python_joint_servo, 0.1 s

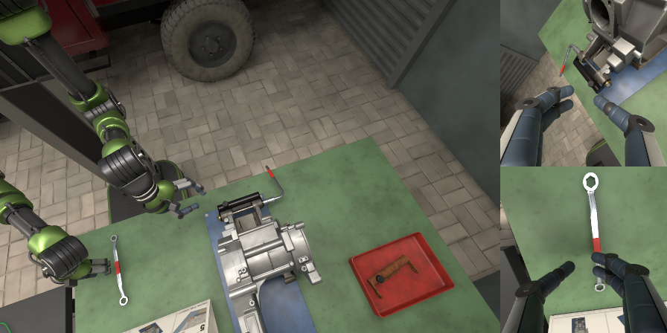R joints -37 22 65 -31 -107 -57, 500 37 849, 3 7 -100, -2 100 7, 24, tips 0 -21 146, 12 20 147, -12 20 147. L joints 18 -6 124 0 -92 103, 431 424 1010, 1 66 -75, 64 -58 -50, 29, tips 0 23 145, 12 -22 147, -12 -22 146. Torso joints 724. Base. Camera 709 529 1682, -43 10 -90, 33 94 -5
right.servo_j([-0.651, 0.380, 1.141, -0.538, -1.860, -0.991])
right.gripper.move(0.024)
right.move_thumb(0.000, -0.021, 0.146)
right.move_index(0.012, 0.020, 0.147)
right.move_middle(-0.012, 0.020, 0.147)
left.servo_j([0.306, -0.111, 2.165, 0.002, -1.601, 1.797])
left.gripper.move(0.029)
left.move_thumb(0.000, 0.023, 0.145)
left.move_index(0.012, -0.022, 0.147)
left.move_middle(-0.012, -0.022, 0.146)
torso.move(0.724)
base.move(0.000, 0.000, 0.000)

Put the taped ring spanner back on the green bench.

right.servo_j([-0.696, 0.451, 1.018, -0.528, -1.838, -0.988])
right.move_thumb(0.000, -0.022, 0.146)
left.move_index(0.012, -0.023, 0.147)
left.move_middle(-0.012, -0.022, 0.147)
